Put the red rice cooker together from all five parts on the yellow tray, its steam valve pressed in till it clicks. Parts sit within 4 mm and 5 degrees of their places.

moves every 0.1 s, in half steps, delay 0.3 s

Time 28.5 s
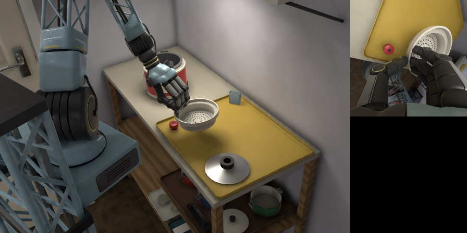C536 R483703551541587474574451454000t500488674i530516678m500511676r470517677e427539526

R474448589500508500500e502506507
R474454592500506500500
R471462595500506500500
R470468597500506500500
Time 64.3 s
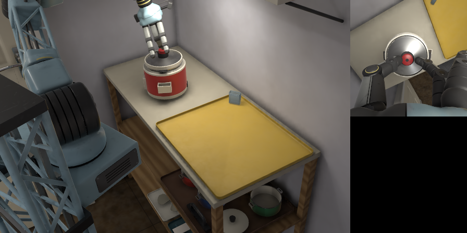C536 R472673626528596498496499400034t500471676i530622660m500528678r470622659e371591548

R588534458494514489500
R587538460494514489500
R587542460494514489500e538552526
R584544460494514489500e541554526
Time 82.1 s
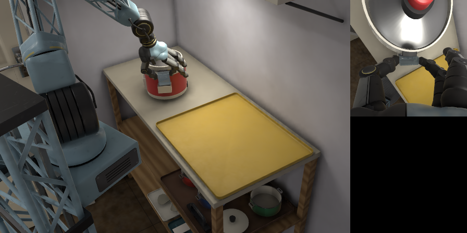C536 R469697600517594528598482498045t500465675i530594676m500534677r470595676e388553533

hold
hold
hold
R500500500499502499500
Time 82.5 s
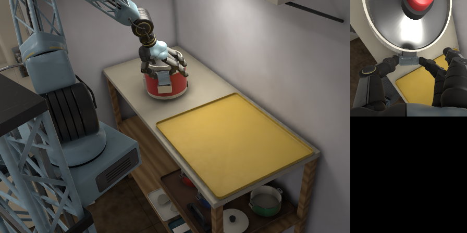C536 R469696600517594528598482498045t500465675i530594676m500534677r470595676e388552533

R500502500498502496500
R499502501
hold
R503502500
R500506500
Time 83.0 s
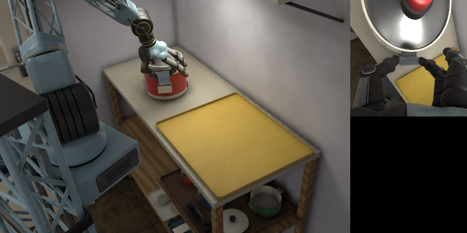C536 R469696600519594527598481498045t500465675i530594676m500534677r470595676e386553533

R500508500
R500500500
R500498500
hold
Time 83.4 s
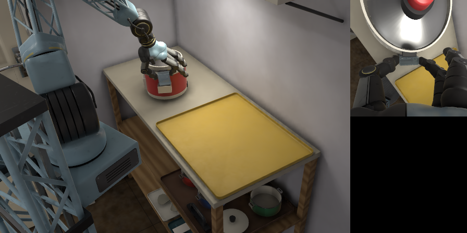C536 R469697600519594527598480498045t500466675i530594676m500534677r470595676e386554533

hold
hold
hold
hold
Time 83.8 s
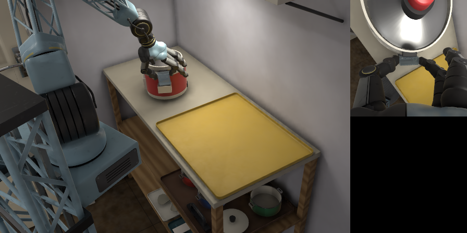C536 R469697600519594527598481498045t500465675i530594676m500534677r470595676e386554533

R500502500
R500504500
R500506500
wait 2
R500504500
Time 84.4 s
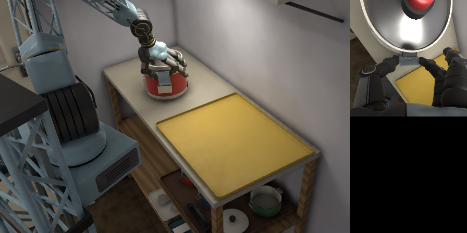C536 R469697600519594527598480498045t500466675i530594676m500534677r470595676e386554533

R500502500
R500500503
hold
R501500499
R503500497
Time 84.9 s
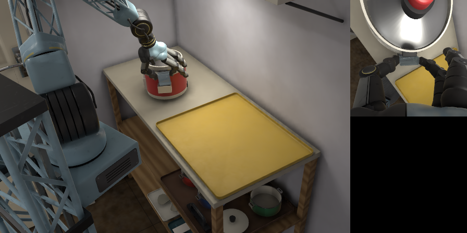C536 R469697600519594527598481498045t500466675i530594676m500534677r470595676e386554533

R501502499
hold
R500504500
R501504499
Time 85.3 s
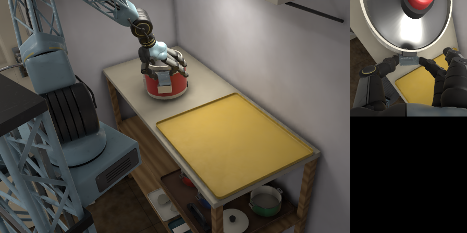C536 R470697600519594527598481498045t500466675i530594676m500534677r470595676e386554533

hold
R500504500t500510498m500481495
R499500501
R496500502
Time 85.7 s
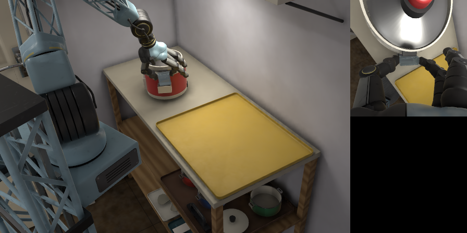C536 R470697599519594527598481498045t500466675i530594676m500534677r470595676e387554533

hold
R499498501
R501500501
R501502501
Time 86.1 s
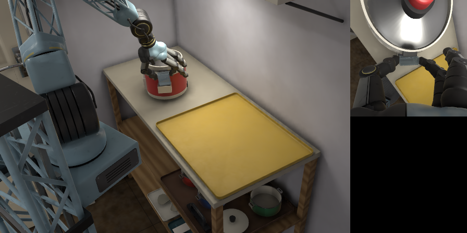C536 R469697600519594527598481498045t500466675i530594676m500534677r470595676e386553533

R500504500
hold
hold
hold
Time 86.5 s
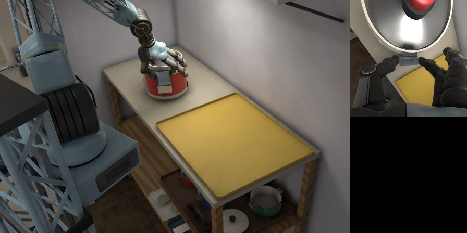C536 R469697600519594527598481498045t500465675i530594676m500533677r470595676e386554533

R501500501
R503500503
hold
R503498503
R504500501
R503502500
